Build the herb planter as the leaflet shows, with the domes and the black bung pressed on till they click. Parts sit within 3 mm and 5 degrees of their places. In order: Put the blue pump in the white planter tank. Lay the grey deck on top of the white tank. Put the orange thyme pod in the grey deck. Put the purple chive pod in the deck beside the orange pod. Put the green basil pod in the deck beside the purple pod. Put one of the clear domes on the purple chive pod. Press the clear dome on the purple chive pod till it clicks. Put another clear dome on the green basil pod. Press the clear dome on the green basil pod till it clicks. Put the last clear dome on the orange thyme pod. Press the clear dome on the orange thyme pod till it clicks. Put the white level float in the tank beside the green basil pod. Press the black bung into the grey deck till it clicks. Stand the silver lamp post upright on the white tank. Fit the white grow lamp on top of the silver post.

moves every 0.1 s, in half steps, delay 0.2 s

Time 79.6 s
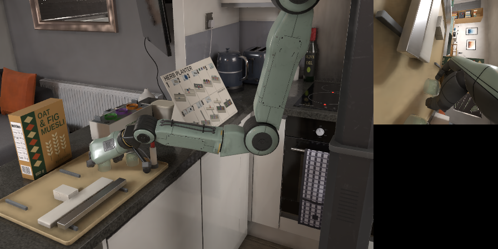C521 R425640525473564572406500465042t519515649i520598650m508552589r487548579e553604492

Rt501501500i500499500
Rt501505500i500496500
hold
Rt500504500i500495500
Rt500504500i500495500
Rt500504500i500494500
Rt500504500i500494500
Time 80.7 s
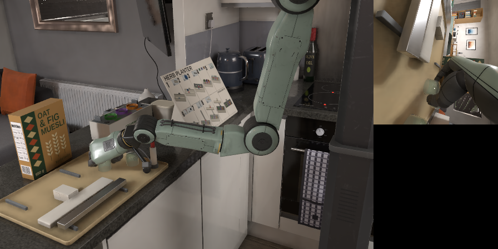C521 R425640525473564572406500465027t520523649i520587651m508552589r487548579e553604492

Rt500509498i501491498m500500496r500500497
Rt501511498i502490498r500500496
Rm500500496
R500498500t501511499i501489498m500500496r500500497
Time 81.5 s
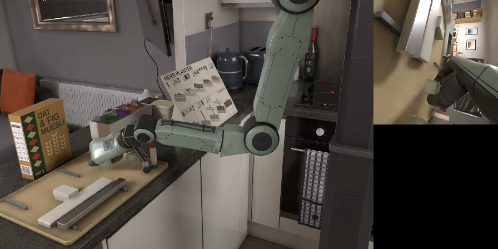C521 R425639525473564572406500465025t519524649i520584650m508552582r487548574e553604492

R506466562500510500500
R509464582500510500500m500501497r500501497
R510462591501510498500
R512460593501512498500
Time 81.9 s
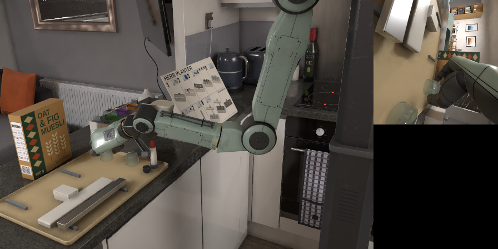C521 R426632534476564573405500469025t520525649i520584650m509552578r487549570e551604493

R510462593500514500500m500501500r500502499
R508464592502512501500
R507466594502512501500
R504468597500512500500
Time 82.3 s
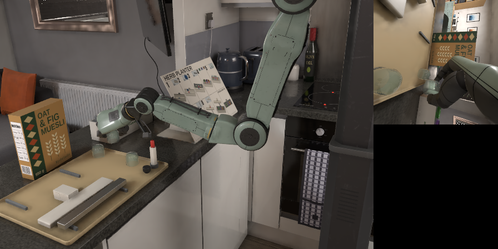C521 R428624555483565574403500478025t520525649i520584650m509554576r487551568e547603498

R502472597500512500500
R500474598502512501500
R496476597500512500500
R492478598500510500500
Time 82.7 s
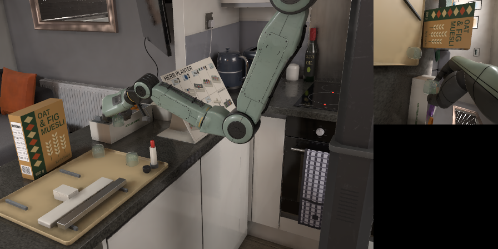C521 R430617576490565576401500486026t520525649i520584650m508554576r487552567e540600505

R489482599502508501500
R485486598500508500500
R483488591500508500500
R485494579502508501500
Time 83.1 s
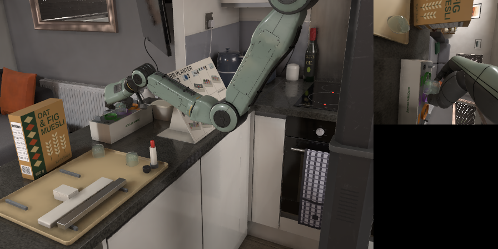C521 R429612599496565576400500494026t520525649i520584650m508554576r487552567e531594516

R488504553
R492510527500502500500
R497512510
R500510500
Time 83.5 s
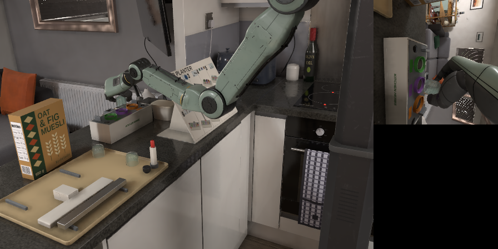C521 R426611616500565576400500500026t520525649i520584650m508554576r487552567e524587526

R501508498
hold
hold
hold
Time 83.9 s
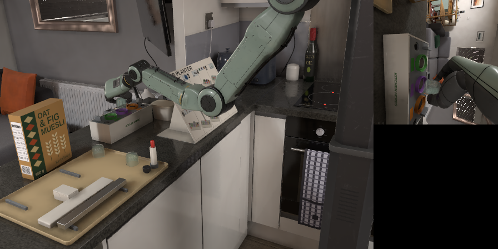C521 R425613617501565576400500500026t520525649i520584650m508554576r487552567e523587526

R497508497503500503500
R495516496505500506500
R497516497
R500512500
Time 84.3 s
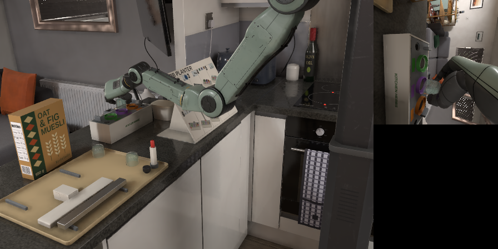C521 R425615617500564577400499500026t520525649i520584650m508554576r487552567e524587526

R499514502
R499514502
R500510500
hold
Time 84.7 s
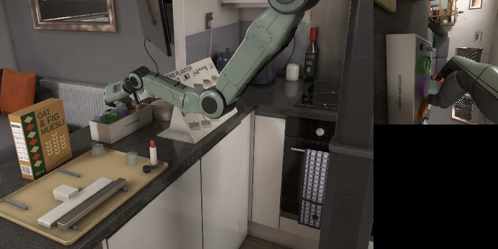C521 R424618617499563578400498500026t520525649i520584650m508554576r487552567e524588525

hold
Rt501508499i501492498
Rt500503500i500497500
Rt500499500i500501500
hold
Rt500499500
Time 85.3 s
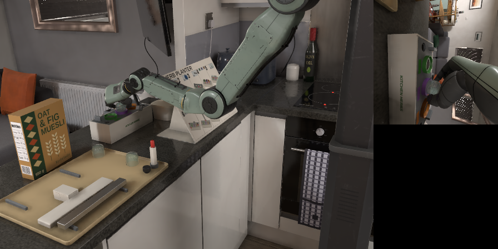C521 R424619617499563578400498500027t519524649i520585650m508554576r487552567e524588525

Ri500501500
Rt501497500i500503500
Rt501493500i500509500m500499504r500499503
Rm500500507r500499506
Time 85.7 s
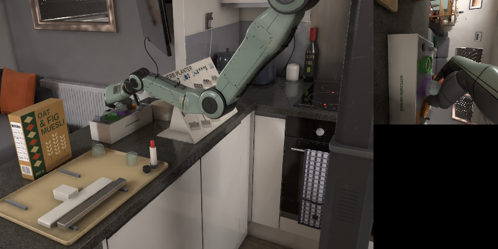C521 R424619617499563578400498500030t519522649i519587650m508554576r487552567e524588525

Rt500497500m500500507r500499506
Rt500501500m499500507r500499507
Rm499499506r500499506
R500498500m500499505r500498505
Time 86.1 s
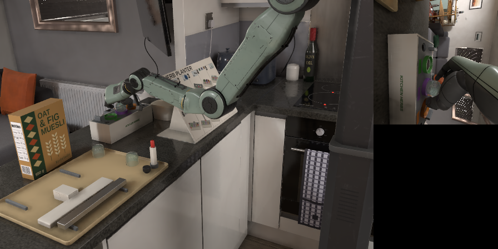C521 R424619617499563578400498500039t520516649i519595650m508554583r487551573e524588525

R500490500
R502480501i500499500
R513466500502500494500
R525458499502500488500
